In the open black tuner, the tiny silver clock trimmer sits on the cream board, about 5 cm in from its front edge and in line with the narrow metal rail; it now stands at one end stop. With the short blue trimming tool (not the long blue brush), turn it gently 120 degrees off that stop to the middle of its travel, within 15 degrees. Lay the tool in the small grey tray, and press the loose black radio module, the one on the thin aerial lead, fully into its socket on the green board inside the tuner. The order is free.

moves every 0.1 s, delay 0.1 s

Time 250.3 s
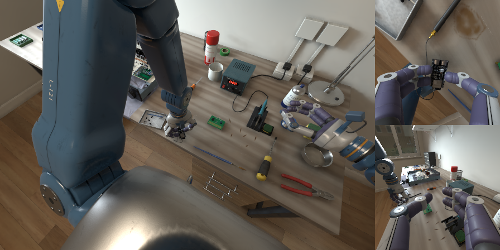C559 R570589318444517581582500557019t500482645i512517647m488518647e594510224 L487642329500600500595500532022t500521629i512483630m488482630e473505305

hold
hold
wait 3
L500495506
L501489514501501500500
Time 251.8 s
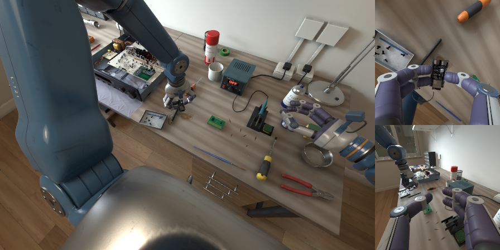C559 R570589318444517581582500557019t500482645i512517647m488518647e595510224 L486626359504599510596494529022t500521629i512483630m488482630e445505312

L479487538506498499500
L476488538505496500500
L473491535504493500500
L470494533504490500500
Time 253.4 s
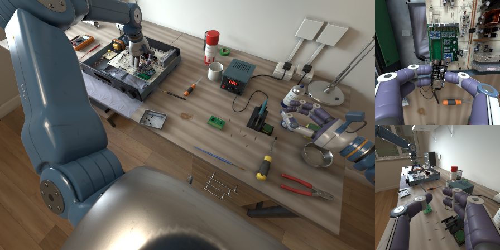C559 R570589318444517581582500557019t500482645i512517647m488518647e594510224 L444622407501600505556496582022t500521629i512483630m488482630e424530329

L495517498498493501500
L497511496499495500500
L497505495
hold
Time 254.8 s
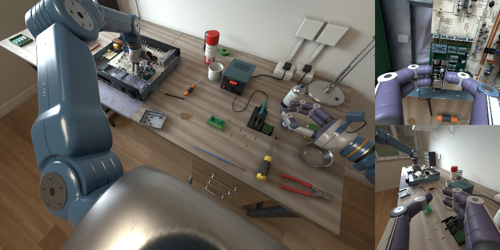C559 R570589318444517581582500557019t500482645i512517647m488518647e595510224 L439634411501600500547500588022t500521629i512483630m488482630e427539334

L497502496
hold
hold
hold
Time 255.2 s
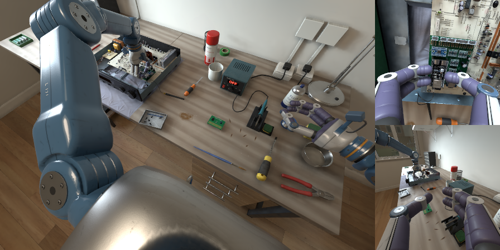C559 R570589318444517581582500557019t500482645i512517647m488518647e594510224 L438636411501600500547500588022t500521629i512483630m488482630e428541335

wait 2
L496499496500499501500
L496500496
hold
L497500495500499500500
L497500495
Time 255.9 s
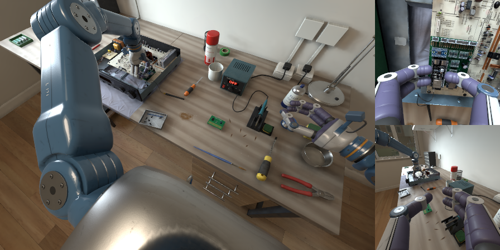C559 R570589318444517581582500557019t500482645i512517647m488518647e594510224 L438637411500600500546500589022t500521629i512483630m488482630e428541335

L497500495
hold
L498500496
hold
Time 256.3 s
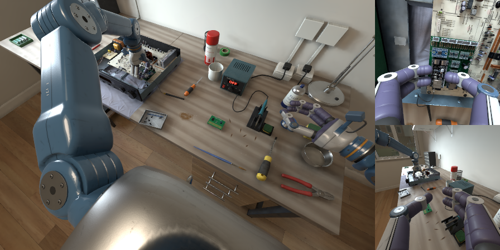C559 R570589318444517581582500557019t500482645i512517647m488518647e594510224 L438637411500600500546500589022t500521629i512483630m488482630e428541335

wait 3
L498500495
L499500495
hold
L499500496
L498500496
hold
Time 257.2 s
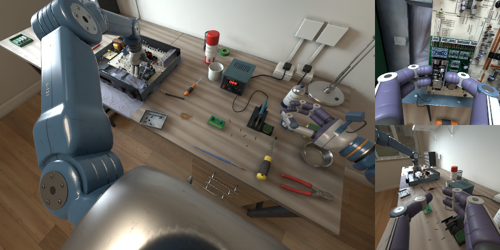C559 R570589318444517581582500557019t500482645i512517647m488518647e595510224 L438637411500600500546500589022t500521629i512483630m488482630e428541336

L497500496
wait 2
L497500495
hold
L498500494
hold
L499500495
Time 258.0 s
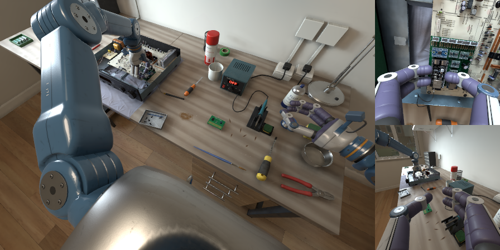C559 R570589318444517581582500557019t500482645i512517647m488518647e594510224 L438637411500600500546500589022t500521629i512483630m488482630e428541335

hold
L498500496
hold
hold
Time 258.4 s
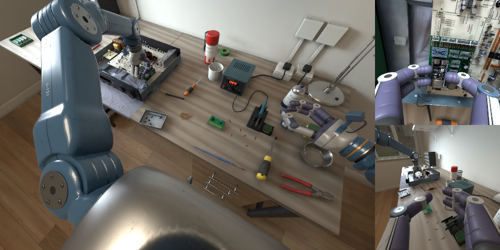C559 R570589318444517581582500557019t500482645i512517647m488518647e594510224 L438637411500600500546500589022t500521629i512483630m488482630e428541336

hold
Lt500498500i500501500m500501500
Lt500499500i500501500m500501500
Lt500502500i500498500m500498500
Lt500505500i500495500m500495500
Lt500506500
Lt500504500i500496500m500496500
L497498496t500503500
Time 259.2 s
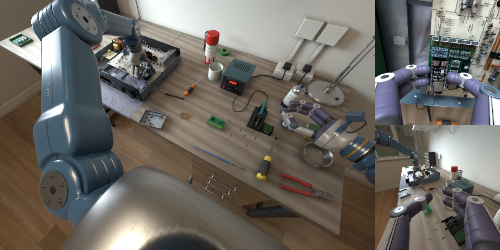C559 R570589318444517581582500557019t500482645i512517647m488518647e594510224 L438637411500600500546500589030t500525628i512479630m488478630e428541336

hold
Lt500502501
hold
hold
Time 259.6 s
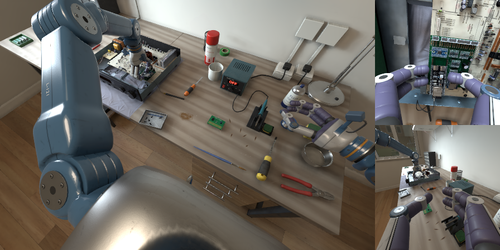C559 R570589318444517581582500557019t500482645i512517647m488518647e594510224 L438637411500600500546500589033t500527628i512478630m488476630e428541336

hold
hold
hold
L497494496
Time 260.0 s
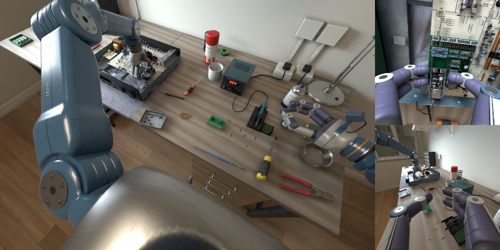C559 R570589318444517581582500557019t500482645i512517647m488518647e594510224 L438637411501600500546500589033t500527628i512478630m488476630e428541336

L497490496
L497488496t500499500i500498500
L497488495t500498500
L497491495
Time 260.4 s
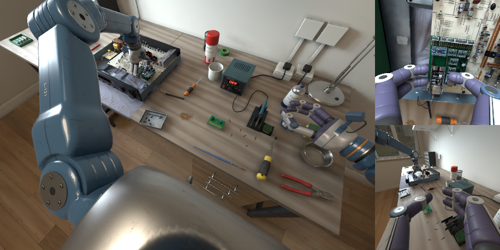C559 R570589318444517581582500557019t500482645i512517647m488518647e594510224 L438634411500600500546500589034t500527629i512477630m488476630e427540335

Lm500499500
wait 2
L498496496499500499500
L499494495499501498500t500495500i500505500m500504500
L501493494498502497500
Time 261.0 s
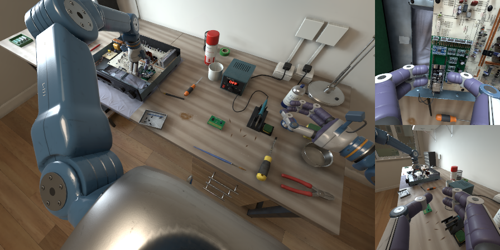C559 R570589318444517581582500557019t500482645i512517647m488518647e594510224 L438633411501600499546500589033t500526629i512476630m488475630e427539334

L503493493497502496500i500505500m500504500
L505495494497502495500t500497500i500505500m500504500
L504497494498502496500i500505500m500504500
L502498494498501497500t500498500i500505500m500504500
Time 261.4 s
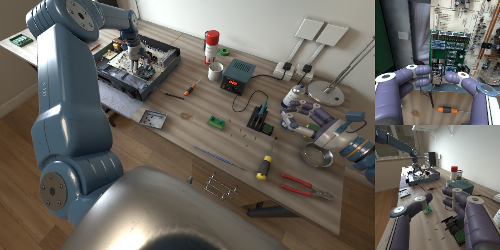C559 R570589318444517581582500557019t500482645i512517647m488518647e594510224 L441631410507600496549500587023t500521629i512482630m488480630e428540335

L500497495t500497500i500505500m500504500
Lt500496500i500505500m500504500
L498498495500500500500t500496500i500505500m500504501
Lt500496500i500505500m500504501
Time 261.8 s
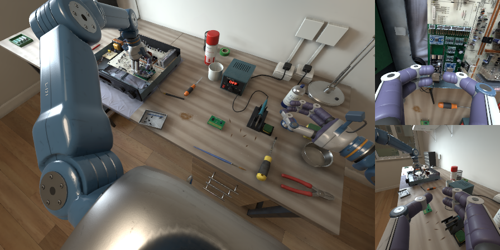C559 R570589318444517581582500557019t500482645i512517647m488518647e594510224 L442630410510599494551500586014t500518629i512488630m488485630e428540335

Lt500496500i500505500m500504500
Lt500496500i500505500m500505500
Lt500496500i500504500m500505500
L497501496t500496500m500505500
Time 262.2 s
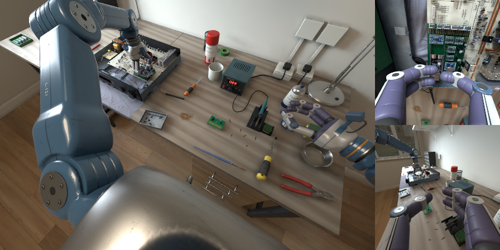C559 R570589318444517581582500557019t500482645i512517647m488518647e594510224 L442631410510599494551500586004t500513629i512493631m488489631e428540335

L497504496t500496500m500505500
L497506495t500496500
L497506495t500500499m500501500
L497505495t500494496i500505497m500505497
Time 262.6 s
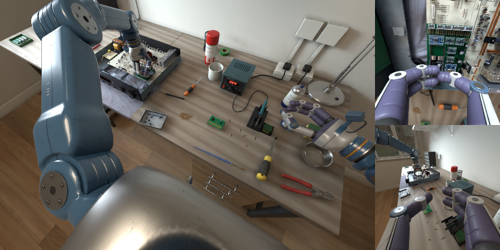C559 R570589318444517581582500557019t500482645i512517647m488518647e594510224 L442632410510599494551500586000t500508630i512496631m488495631e428541335

L497504496t500487490i500512492m500511492
L498503496t500480483i500517487m500517487
L498503496t500484488i500513491m500513491
L497502495t500490494i500509495m500509495
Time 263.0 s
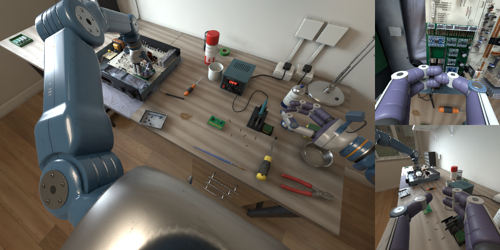C559 R570589318444517581582500557019t500482645i512517647m488518647e594510224 L442635410510599494551500586000t500501624i512501627m488500627e429543336

L497501495t500497499i500503499m500503499
L497500496t500501501i500500501m500500501
Lt500503502i500498501m500498501
Lt500504502i500496501m500496502
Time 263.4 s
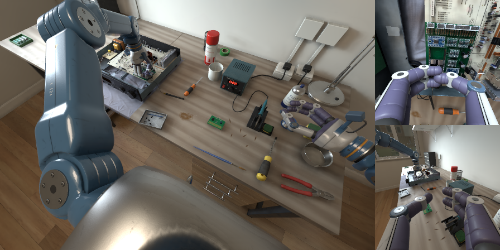C559 R570589318444517581582500557019t500482645i512517647m488518647e594510224 L442636410510599494551500586000t500503626i512499629m488499628e429543336

L497500495
Li500497501
Lt500503501m500496502
hold
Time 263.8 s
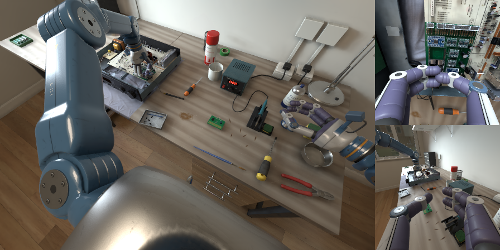C559 R570589318444517581582500557019t500482645i512517647m488518647e594510224 L442636410510599494551500586000t500505627i512497629m488498628e429543337

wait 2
L496500496
L495500497t500500501i500500501
L494500497m500498502
L493500498500499500500t500496498i500503498m500501500
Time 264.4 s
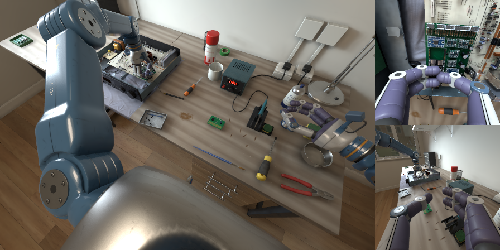C559 R570589318444517581582500557019t500482645i512517647m488518647e594510224 L442636410510599494551500586000t500507628i512496630m488497628e429544337

L492500498t500487491i500510493m500509495
L492500498t500490493i500508495m500507496
L493499498t500496498i500504499m500503499
L493498498t500501501i500500501m500499501
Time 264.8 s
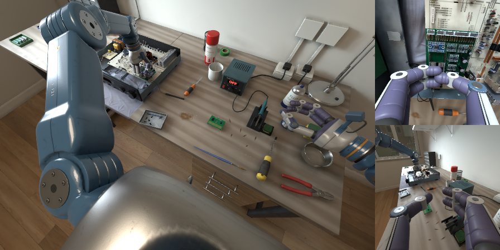C559 R570589318444517581582500557019t500482645i512517647m488518647e594510224 L440637411510599494551500586000t500503625i512499628m488499628e429545337

L494499498t500504503i500498502m500497503
L494499497t500503502m500497502
Lt500502501
L495500496
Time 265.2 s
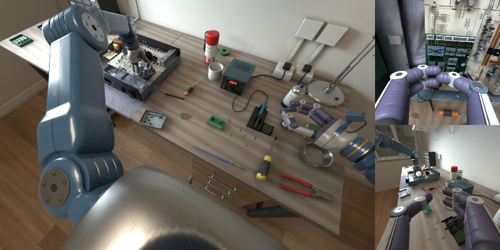C559 R570589318444517581582500557019t500482645i512517647m488518647e594510224 L439636412510599494551500586000t500506628i512497629m488497629e429546337

hold
Lm500499501
hold
Lt500499500
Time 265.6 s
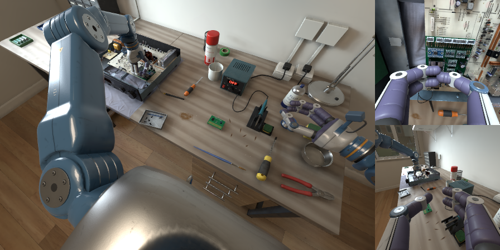C559 R570589318444517581582500557019t500482645i512517647m488518647e594510224 L438636412510599494551500586000t500507628i512497630m488496629e429546338

Lm500500501
Li500500501
hold
hold
hold
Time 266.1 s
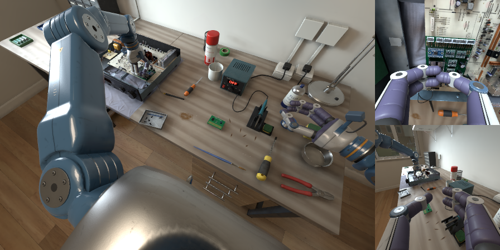C559 R570589318444517581582500557019t500482645i512517647m488518647e594510224 L438636412510599494551500586000t500507628i512498630m488497629e429546338

Lm500500501
Lt500499500
hold
Lm500500501
L497500495
Lm500501501
L496500496
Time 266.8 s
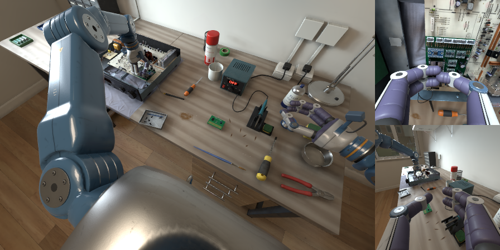C559 R570589318444517581582500557019t500482645i512517647m488518647e594510224 L438636412510599494551500586000t500506628i512498630m488497630e429546338

L495500496
hold
hold
hold
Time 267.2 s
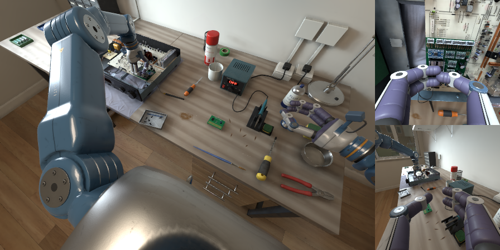C559 R570589318444517581582500557019t500482645i512517647m488518647e594510224 L438636413510599494551500586000t500506628i512498630m488498630e429547338

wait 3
L497502495
L497504495
L497506495
L497508496t500490494i500507496m500506496
L497509496t500482487i500513491m500513491
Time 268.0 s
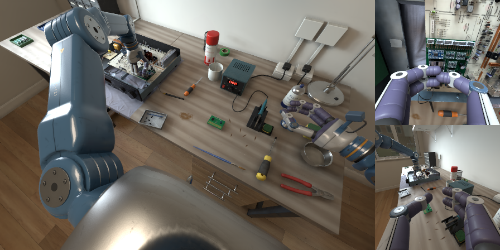C559 R570589318444517581582500557019t500482645i512517647m488518647e594510225 L437637413510599494551500586000t500506628i512498629m488498629e429547338

L497510496t500479483i500517488m500517488
L497510496t500482485i500516490m500516490
L498511497t500490493i500510495m500509495
L498511498t500502503i500501503m500499503
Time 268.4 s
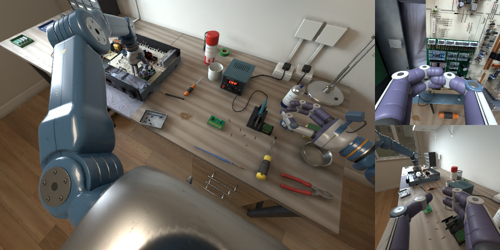C559 R570589318444517581582500557019t500482645i512517647m488518647e594510225 L437638413510599494551500586000t500497622i512501624m488504624e429548339

L498512498499499500500t500499501i500503502m500501502
L498513498t500493496i500508498m500505498
Lt500490493i500510496m500508496
Lt500491494i500509497m500507497
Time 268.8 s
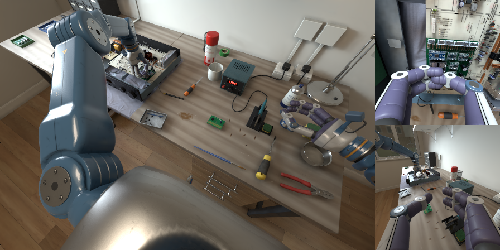C559 R570589318444517581582500557019t500482645i512517647m488518647e594510226 L437638414510599495550499586000t500498623i512501624m488503624e429549340

Lt500493496i500509498m500506498
hold
hold
L498514498
L498515498
Lt500493496m500507498
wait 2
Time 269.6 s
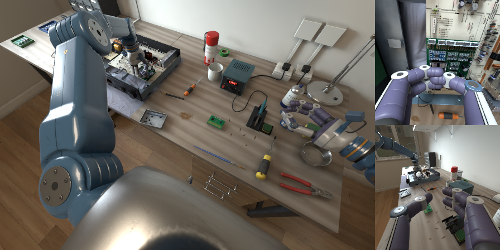C559 R570589318444517581582500557019t500482645i512517647m488518647e594510226 L437638414510599495550499586000t500497622i512501623m488503624e430549340

L498510498
L498505498
L498498498t500494497i500507499m500505499
L498492497t500496498i500506499m500504499
L498486496t500501500i500502500m500501500
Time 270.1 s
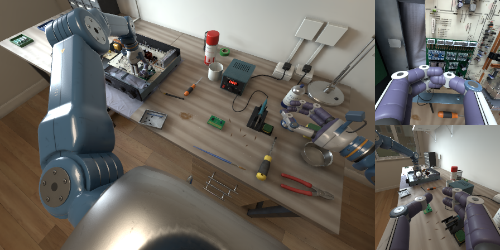C559 R570589318444517581582500557019t500482645i512517647m488518647e594510224 L438637413511599494550500586000t500497624i512501626m488503626e429547338

L499480493t500507503i500496502m500494502
L503478490t500517506i500485504m500484504
L505481490t500511505i500490503m500489503
L503488492t500519507i500483504m500482504
